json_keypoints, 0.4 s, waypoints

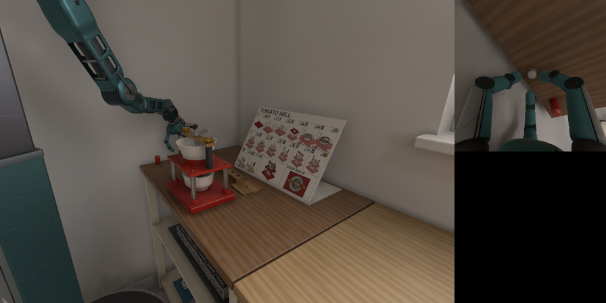R 586 83 53, 7 7 -99, -100 0 -8, 37, tips 0 -27 152, 23 13 152, -24 14 152. Base. Camera -294 -672 420, 83 45 -32, 47 -88 -1
{"arm": {"points": [577.5, 73.7, 172.7, 615.0, 82.8, 55.5, 557.9, 82.5, 51.2], "thumb": [0.0, -26.8, 152.4], "index": [23.3, 13.5, 152.2], "middle": [-23.5, 13.6, 152.2]}, "base": [0.0, 0.0, 0.000]}

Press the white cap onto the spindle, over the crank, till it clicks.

{"arm": {"points": [577.0, 74.7, 142.1, 611.8, 83.7, 24.7, 560.0, 83.5, 20.8], "thumb": [0.0, -22.8, 152.4], "index": [20.3, 12.0, 152.2], "middle": [-20.5, 12.1, 152.2]}}
